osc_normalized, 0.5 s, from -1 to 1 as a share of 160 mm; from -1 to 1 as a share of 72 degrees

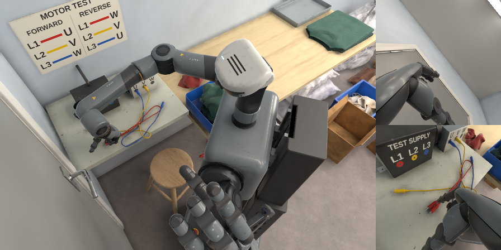R 572 38 52, 34 34 -88, -27 -86 -43, 71, tips 17 -13 122, 29 105 124, 6 44 75, -13 40 67. L 92 334 683, 72 -38 58, 36 -52 -78, 96, tips 17 13 122, 29 -106 123, 6 -107 125, -18 -107 121. Base. Camera 61 448 986, 18 -53 -83, -95 -31 -1

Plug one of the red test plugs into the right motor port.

[0.063, 0.083, -0.068, 0.000, 0.000, 0.000, -0.48, 0.000, 0.000, 0.000, 0.000, 0.000, 0.000, 0.000, 0.000, 0.000, 0.000, 0.000, 0.000, 0.000, 0.000, 0.000, 0.000, 0.000, 0.000, -1.00, 0.000, 0.000, 0.000, 0.000, 0.000, 0.000, 0.000, 0.000, 0.000, 0.000, 0.000, 0.000, 0.000, 0.000, 0.000]
